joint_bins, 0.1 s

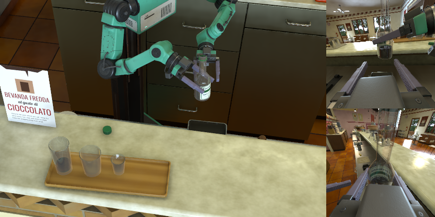R joints 12 30 -13 130 13 -60 27, 579 -204 102, 94 17 -31, 16 -98 -6, 63. L joints 61 34 -72 107 -163 24 -130, 522 -125 51, 65 -74 -15, -75 -66 0, 80. Torso joints 932. Camera 1348 -1289 1328, -47 51 -72, 73 69 2

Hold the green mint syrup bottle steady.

129 130 122 132 133 127 123 169 128 128 128 128 128 128 128 255 128
